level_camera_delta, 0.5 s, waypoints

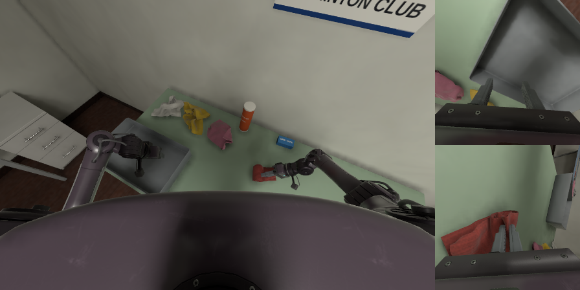R 260 801 231, -77 64 -1, -64 -77 -1, 6. L -297 642 279, 0 97 26, -100 0 0, 55. Base. Head 0 62. Camera 853, 0 88 47, 100 0 0

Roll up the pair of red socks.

R520473500501500471524 L500500500 B500500500
